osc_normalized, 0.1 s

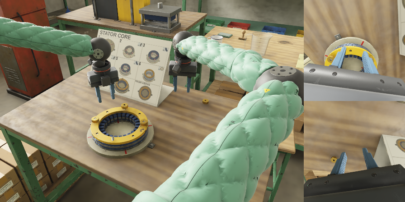R 951 -46 104, 0 0 -100, -27 96 0, 44. L 751 209 113, -1 0 -100, 77 -63 -1, 44. Base. Camera 50 -356 677, 74 38 -56, 43 -90 -3

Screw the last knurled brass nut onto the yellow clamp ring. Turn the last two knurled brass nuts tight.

[0.107, -0.113, -0.050, 0.002, -0.005, -0.081, 0.20, 0.034, -0.086, -0.013, -0.002, 0.000, 0.300, 0.19, 0.000, 0.000, 0.000]
